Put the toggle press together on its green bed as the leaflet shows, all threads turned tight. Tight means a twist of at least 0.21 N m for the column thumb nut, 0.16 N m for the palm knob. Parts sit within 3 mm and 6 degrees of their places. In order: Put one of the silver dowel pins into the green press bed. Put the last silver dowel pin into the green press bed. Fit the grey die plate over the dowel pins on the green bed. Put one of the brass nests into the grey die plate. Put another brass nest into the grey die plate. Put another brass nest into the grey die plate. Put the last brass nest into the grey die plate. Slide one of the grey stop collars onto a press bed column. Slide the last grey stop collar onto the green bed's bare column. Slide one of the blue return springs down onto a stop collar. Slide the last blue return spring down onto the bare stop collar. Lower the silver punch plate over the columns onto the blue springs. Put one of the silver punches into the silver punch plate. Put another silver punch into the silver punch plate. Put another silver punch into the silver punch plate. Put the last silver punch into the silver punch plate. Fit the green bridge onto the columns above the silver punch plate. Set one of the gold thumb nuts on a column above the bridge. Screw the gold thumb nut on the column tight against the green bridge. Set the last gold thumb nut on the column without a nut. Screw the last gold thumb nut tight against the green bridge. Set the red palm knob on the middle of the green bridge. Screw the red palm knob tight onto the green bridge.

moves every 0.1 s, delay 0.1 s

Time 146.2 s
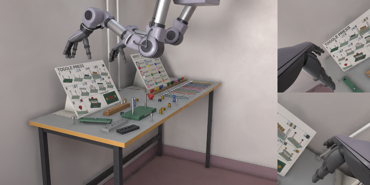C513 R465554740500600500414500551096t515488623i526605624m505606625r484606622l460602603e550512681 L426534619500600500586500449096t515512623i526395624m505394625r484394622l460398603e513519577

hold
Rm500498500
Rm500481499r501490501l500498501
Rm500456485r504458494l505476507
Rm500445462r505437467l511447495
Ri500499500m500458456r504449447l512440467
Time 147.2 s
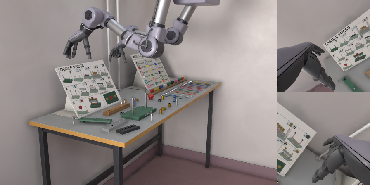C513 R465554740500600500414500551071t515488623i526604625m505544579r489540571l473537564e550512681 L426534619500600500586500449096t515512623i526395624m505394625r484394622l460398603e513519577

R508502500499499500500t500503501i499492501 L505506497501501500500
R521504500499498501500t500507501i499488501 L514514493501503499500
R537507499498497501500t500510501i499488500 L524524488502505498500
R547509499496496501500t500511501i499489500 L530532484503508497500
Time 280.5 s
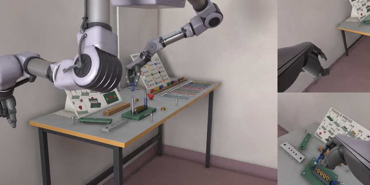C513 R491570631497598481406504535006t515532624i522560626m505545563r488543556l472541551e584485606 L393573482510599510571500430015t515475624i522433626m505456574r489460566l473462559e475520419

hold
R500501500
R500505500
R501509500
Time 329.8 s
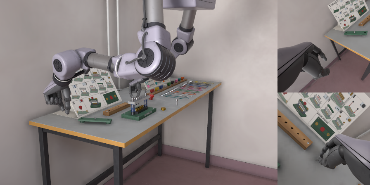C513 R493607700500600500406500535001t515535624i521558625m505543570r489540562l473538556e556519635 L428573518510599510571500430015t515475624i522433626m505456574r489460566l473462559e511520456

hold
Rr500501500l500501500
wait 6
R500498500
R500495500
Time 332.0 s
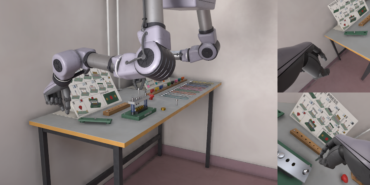C513 R501584670500600501411500546002t515535624i521558626m505544567r488541559l473539554e587524611 L429573518510599510571500430015t515475624i522433626m505456574r489460566l473462559e511520456

R509488463499503500500i499493497l500501499
R506496473499502500500
R503503485
R501508494t501504499i499495498
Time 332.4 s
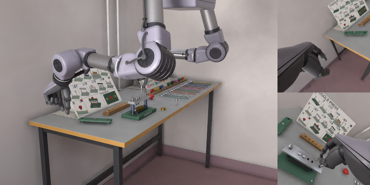C513 R504578655500600500413500550001t515535624i521558625m505544565r488542558l472540552e592525596 L428573518510599510571500430015t515475624i522433626m505456574r489460566l473462559e511520456

R500507500i499496499m500500501r500499501l500499501
R500504501m500500502r500499502l500499502
hold
Rm500500502r500500502
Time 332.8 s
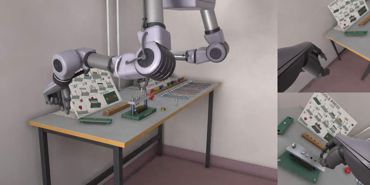C513 R504581653500600500414500551002t515534624i521558626m505544566r488542558l473539553e591525594 L428573518510599510571500430015t515475624i522433626m505456574r489460566l473462559e511520456

hold
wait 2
R500502500
R500504499
R499504500
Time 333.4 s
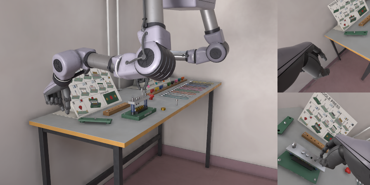C513 R505581653500600499414500551002t515534624i521558626m505544568r488542560l473539554e591525594 L428573518510599510571500430015t515475624i522433626m505456574r489460566l473462559e511520456

R499503501
R499503502
R500503501
R500503500
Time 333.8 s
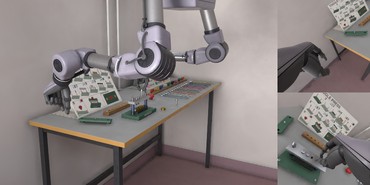C513 R504583653500600499414500551002t515534624i521558626m505544568r488542560l473539554e590525594 L428573518510599510571500430015t515475624i522433626m505456574r489460566l473462559e511520456

R500503500
R500502500
hold
hold
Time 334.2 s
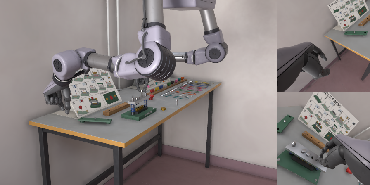C513 R504584653500600499414500551002t515534624i521558626m505544568r488542560l473539554e590525594 L428573518510599510571500430015t515475624i522433626m505456574r489460566l473462559e511520456

R500511500
R500521500
R500518499
R500507500
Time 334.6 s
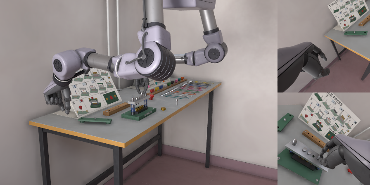C513 R504588653500600499414500551002t515534624i521558626m505544568r488542560l473539554e589526594 L428573518510599510571500430015t515475624i522433626m505456574r489460566l473462559e511520456

R500502500
hold
hold
hold
